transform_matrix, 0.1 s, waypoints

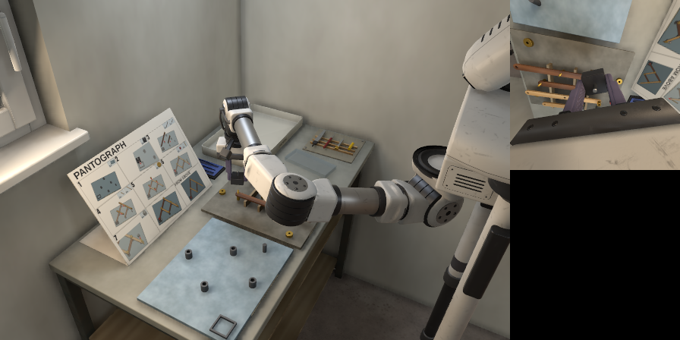R 769 7 158, 0 0 -100, 92 39 0, 38. Camera 227 890 928, 39 -71 -59, -87 -48 1
matrix: -0.393 0.920 0.001 0.769 0.920 0.393 -0.002 0.007 -0.002 0.000 -1.000 0.158; gripper: 0.038

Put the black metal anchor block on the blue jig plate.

matrix: -0.571 0.821 -0.005 0.734 0.821 0.571 0.003 0.079 0.005 -0.002 -1.000 0.178; gripper: 0.027
